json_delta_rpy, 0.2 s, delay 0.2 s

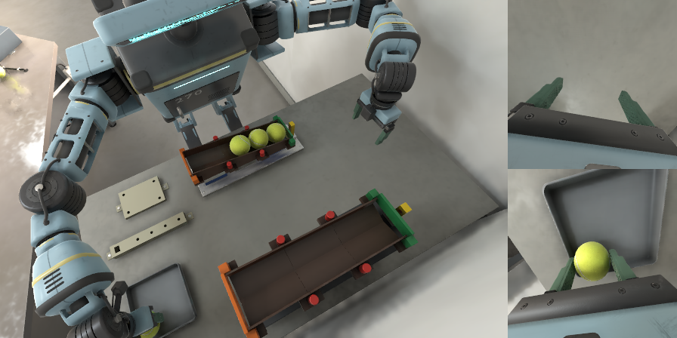R 662 -413 39, 1 1 -100, 1 100 1, 60. L 470 405 111, -1 0 -100, 100 0 -1, 104. Base. Camera 764 -93 794, -44 15 -89, 45 89 -7

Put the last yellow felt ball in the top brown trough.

{"right": {"position": {"x": 0.0, "y": -0.1, "z": 18.6}, "grip": 0.46}}
